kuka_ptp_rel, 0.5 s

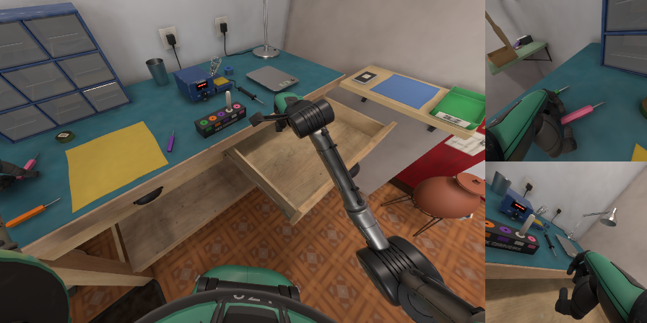R joints 33 14 -30 116 -2 -74 29, 579 -61 945, 42 5 -91, 90 12 42, 16, tips 18 25 107, 17 68 108, 6 43 74, -10 40 66, -21 39 59. L joints 5 27 46 109 -4 -92 69, 337 668 880, 34 10 -94, 28 -96 0, 15, tips 17 -25 106, 18 -69 108, 6 -43 75, -10 -40 66, -22 -39 59. Torso joints 231. Base. Head 5 44. Camera 141 7 1274, 61 6 -79, 9 -100 -1

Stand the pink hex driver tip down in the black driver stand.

R: PTP_REL {A1 0.05, A2 -0.05, A3 -0.04, A4 -0.07, A5 -0.04, A6 -0.01, A7 0.00}
R: GRIP(15.7)
L: PTP_REL {A1 -0.11, A2 -0.33, A3 -0.14, A4 -0.45, A5 -0.19, A6 0.72, A7 0.17}
